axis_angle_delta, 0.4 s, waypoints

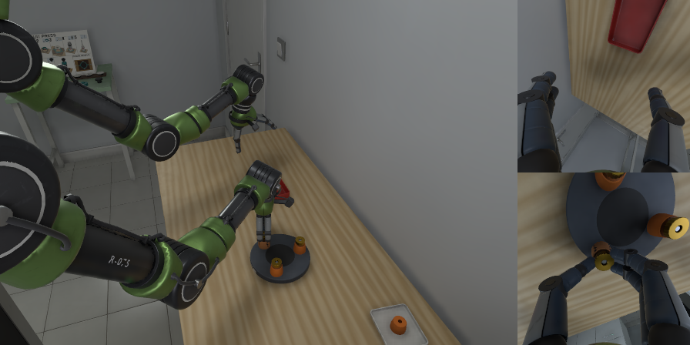R 551 125 66, -6 -11 -99, -47 -87 13, 19, tips 0 -19 145, 12 17 146, -12 16 146. L 688 443 195, 45 16 -88, -89 4 -45, 126, tips 0 75 145, 12 -74 147, -12 -74 147. Base. Camera 204 -535 817, 37 73 -58, 89 -46 -2

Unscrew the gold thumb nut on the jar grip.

right position: -0.2 0.0 0.0; rotation: 0.00 0.00 1.00 59.9; gripper: 0.0; thumb: 0.0 2.9 -1.5; index: 0.0 -2.3 -1.0; middle: 0.0 -2.1 -0.9
left position: 0.0 0.0 0.0; rotation: 0.73 -0.68 0.00 0.1
base: 0.0 0.0 0.0
